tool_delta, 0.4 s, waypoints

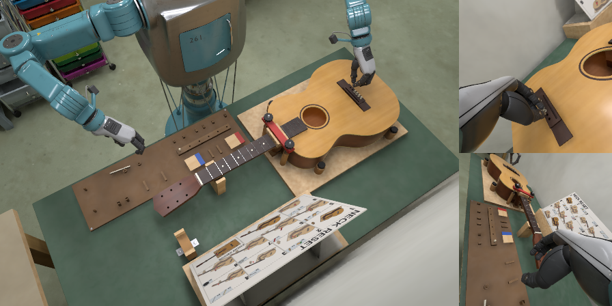R -298 886 466, 0 100 0, 95 0 -32, 41, tips 15 19 125, 24 74 126, 6 74 125. L 450 929 748, -1 100 -1, -52 1 85, 0, tips 15 -40 124, 24 -54 125, 6 -54 125. Base. Camera 1089, 0 89 45, 100 0 0

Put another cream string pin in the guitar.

R500500500500500500500t500500500m500500499 L499499506503501500500t500497499i500502499m501501500 B500500500
